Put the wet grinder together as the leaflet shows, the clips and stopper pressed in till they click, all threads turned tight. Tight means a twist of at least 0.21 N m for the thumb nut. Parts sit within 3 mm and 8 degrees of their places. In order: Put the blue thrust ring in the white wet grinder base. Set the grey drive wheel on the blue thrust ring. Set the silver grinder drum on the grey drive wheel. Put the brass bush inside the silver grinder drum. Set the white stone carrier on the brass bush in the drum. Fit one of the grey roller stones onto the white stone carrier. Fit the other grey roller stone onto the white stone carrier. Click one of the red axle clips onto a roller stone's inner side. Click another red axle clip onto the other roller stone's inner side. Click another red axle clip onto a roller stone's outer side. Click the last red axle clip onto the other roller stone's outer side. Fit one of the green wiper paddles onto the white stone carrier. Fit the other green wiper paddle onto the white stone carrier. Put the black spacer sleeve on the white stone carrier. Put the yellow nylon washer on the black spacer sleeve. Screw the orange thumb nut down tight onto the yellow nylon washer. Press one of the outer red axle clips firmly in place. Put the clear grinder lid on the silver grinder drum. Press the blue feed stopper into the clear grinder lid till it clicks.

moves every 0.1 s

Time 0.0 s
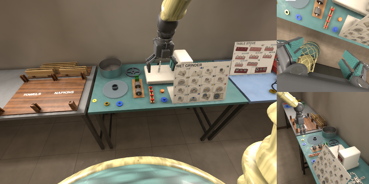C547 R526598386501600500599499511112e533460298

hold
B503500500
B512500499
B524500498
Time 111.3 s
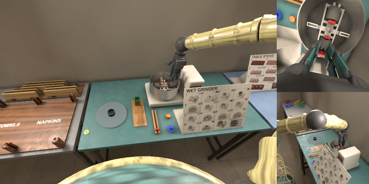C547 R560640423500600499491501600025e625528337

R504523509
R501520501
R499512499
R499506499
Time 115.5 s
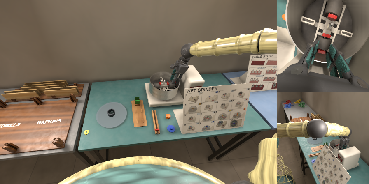C547 R563650424486599499490500600034e632539336

hold
hold
hold
hold
R499501499
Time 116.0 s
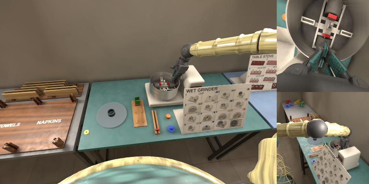C547 R563650424486599499490500600000e632539336

R499503499
R499504499
R500504500
R500505500
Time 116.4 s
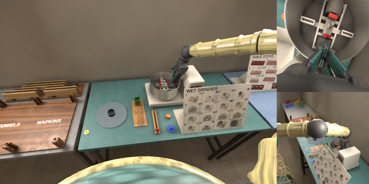C547 R563651424486599499490500599000e632539337

R499505500
R499505499
R499506499
R499508499
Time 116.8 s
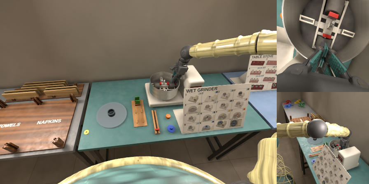C547 R563653425486599499490499599000e631540337

R499510499e501508502
R499500500500500500500
hold
hold
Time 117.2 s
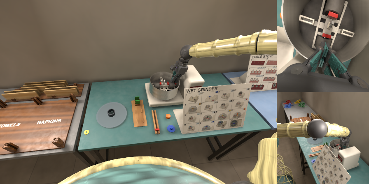C547 R563652424487599500490499599000e632540337

hold
hold
hold
R497493499499500501518
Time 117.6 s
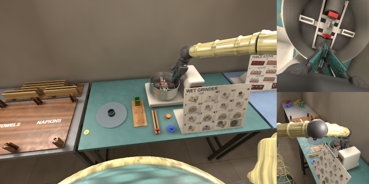C547 R563652424487599500490499599000e632540337

R495484499
R493473499
R491466495500499499500
R487467480500491499500
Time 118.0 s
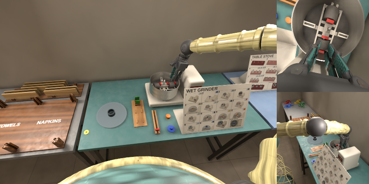C547 R560643423486599499490500599024e632535335

R482475463500482498500
R479487449501475498500e511490485
R477497442501470498500e511495487
R476506440501467497500e508497491
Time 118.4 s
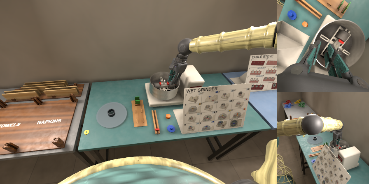C547 R552636404490599496457499590024e636530329

R475511442501467497500e503498496
R474518443501467498500e500501501
R475523445501467498500e496503506
R476529448502467499500e490505511
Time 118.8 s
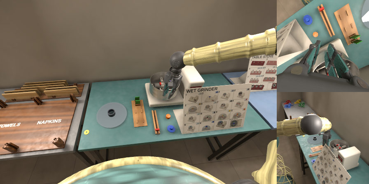C547 R542644379497600496419500559024e636530329

R475534451502468499500e487508516
R476537453502468499500
R478540455502468500500
R481541461502471500500e477515525
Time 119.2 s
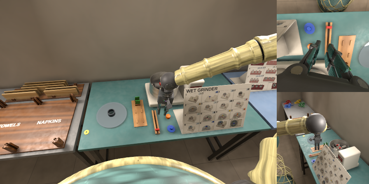C547 R533657361500600498402500520024e628533337

R484539468502476500500e479519524
R489530478501486501500
R494519487500495501500
R498508494
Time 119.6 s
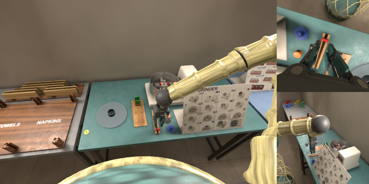C547 R528672349500600500400500491024e621539345

hold
hold
hold
hold
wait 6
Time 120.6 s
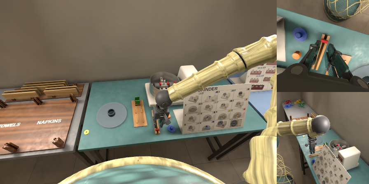C547 R527673349500600500400500491024e621540345

R499505500500501500514
R499510500501502500500
R500514499500502500500
R500515499500502500500e498513505
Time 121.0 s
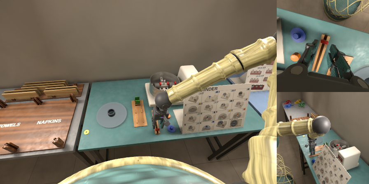C547 R527677349500600500400500493038e619542347

R500514500e498512505
R500510500e497507504
R499505499e498504502
Re501503500
